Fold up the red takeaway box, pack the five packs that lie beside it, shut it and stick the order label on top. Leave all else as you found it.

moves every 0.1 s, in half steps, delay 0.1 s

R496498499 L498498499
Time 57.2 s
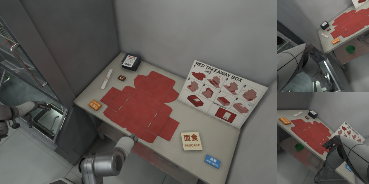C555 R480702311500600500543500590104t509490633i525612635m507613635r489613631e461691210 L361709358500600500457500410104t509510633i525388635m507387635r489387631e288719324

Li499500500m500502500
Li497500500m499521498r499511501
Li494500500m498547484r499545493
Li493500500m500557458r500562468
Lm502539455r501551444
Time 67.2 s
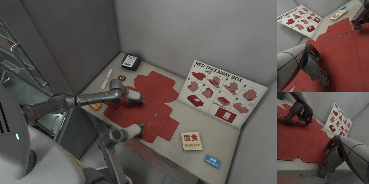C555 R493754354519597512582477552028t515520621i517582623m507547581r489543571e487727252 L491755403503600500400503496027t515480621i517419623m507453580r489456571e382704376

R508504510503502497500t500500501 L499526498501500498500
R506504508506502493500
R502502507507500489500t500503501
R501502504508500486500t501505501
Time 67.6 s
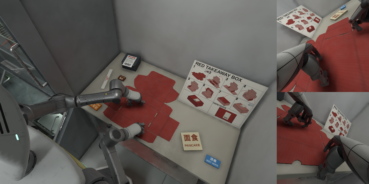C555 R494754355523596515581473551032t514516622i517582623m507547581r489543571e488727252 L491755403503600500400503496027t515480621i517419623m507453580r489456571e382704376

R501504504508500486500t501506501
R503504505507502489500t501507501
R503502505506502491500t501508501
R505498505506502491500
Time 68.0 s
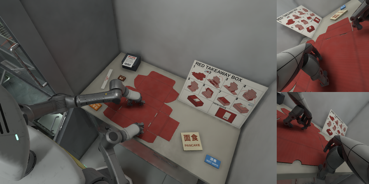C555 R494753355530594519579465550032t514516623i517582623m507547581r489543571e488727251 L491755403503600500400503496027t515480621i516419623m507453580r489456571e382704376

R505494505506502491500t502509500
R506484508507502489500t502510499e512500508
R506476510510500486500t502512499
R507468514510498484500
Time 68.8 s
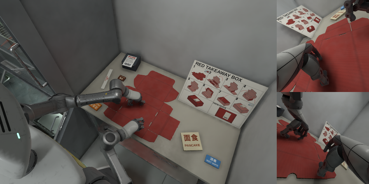C555 R496741361541585534566447553026t515522622i517582623m507547581r489543571e497726253 L491755403503600500400503496026t515478621i516419623m507453580r489456571e382705376

R518484534492468508500e560486508
R516490533488468513500e559484512
R516494531486470513500e556484515
R518498534484470512500
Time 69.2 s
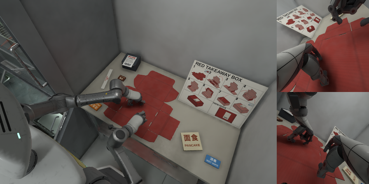C555 R499739368527590534555457571028t515520622i517582623m507547581r489543571e509723256 L491755403503600500400503496026t515479622i516419623m507453580r489456571e382705376

R519500538482470514500 Lt499503503
R520504543482472514500
R522510543480472511500
R523516544478476511500
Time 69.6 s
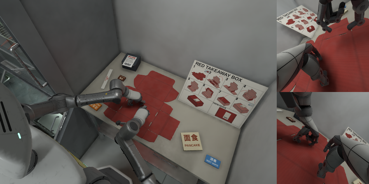C555 R503741376512596525541472587028t515520622i517582623m507547581r489543571e521718263 L491755403503600500400503496027t515479621i517419623m507453580r489456571e382705376

R521520539481484509500 Lt499503504
R513514522490492506500e526482528
R506504508497496503500e514490510 Li500499501
R502500501e504498501
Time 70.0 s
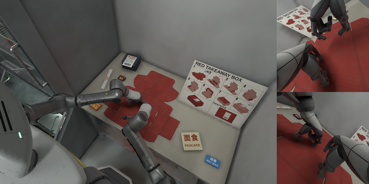C555 R505744382506598517535482592028t515520622i517582623m507547581r489543571e526714269 L491755403503600500400503496027t515479621i517419623m507453580r489456571e382705376

Re499500502
hold
hold
R484494467502514499500
R468488433505528497500
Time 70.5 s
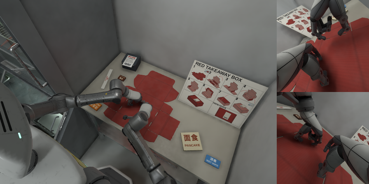C555 R505744381506598517536482592028t515520622i517582623m507547581r489543571e524716267 L491755403503600500400503496027t515479621i517419623m507453580r489456571e382705376

R460486419505534497500e437536450
R460488419503534497500e437530456
R464492426503534497500e434528461 Li500499500
R470500434503536497500e432524467
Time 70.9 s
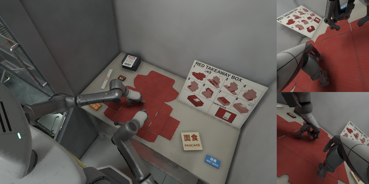C555 R497741364512597519556478580028t515520622i517582623m507547581r489543571e511723257 L491755403503600500400503496027t515479621i517419624m507453580r489456571e382705376

R478518451501536498500 Lt499504503
R488536468498534501500
R496546478495534503500 Li500499501
R500546484495532503500
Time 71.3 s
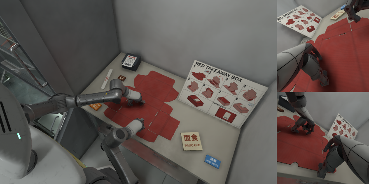C555 R494746354516597516575477562028t515520622i517582623m507547581r489543571e498726253 L491755403503600500400503496027t515479621i517419623m507453580r489456571e382705376

R500528492498520501500
R499510496
hold
hold
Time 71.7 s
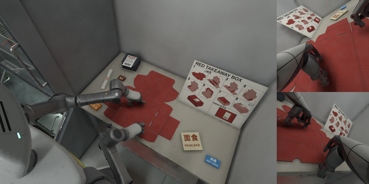C555 R493751353517598512582479553028t515520622i517582623m507547581r489543571e494727253 L491755403503600500400503496027t515479621i517419623m507453580r489456571e382705376

R501512502501500498500
R503522505501500496500e510500501
R503520505
R505512505
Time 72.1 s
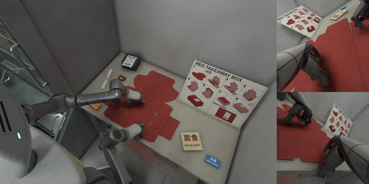C555 R494754353519597513582477553028t515520622i517582623m507547581r489543571e495727253 L491755403503600500400503496027t515479621i517419623m507453580r489456571e382705376

R504506507502500501500
R506504508503500497500 Li500498501
R506502508504500493500
R504502507507500489500
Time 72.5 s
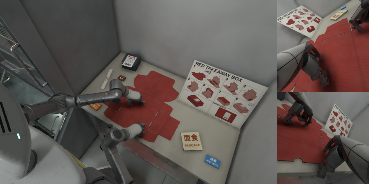C555 R495754355520597514581475553028t515520622i517582623m507547581r489543571e496727254 L491755403503600500400503496027t515479621i517419623m507453580r489456571e382705376

R502502507509500488500
R503502505509500488500
R503504505508500488500t501503501 Lt499504504
R502504507505500489500t501505501
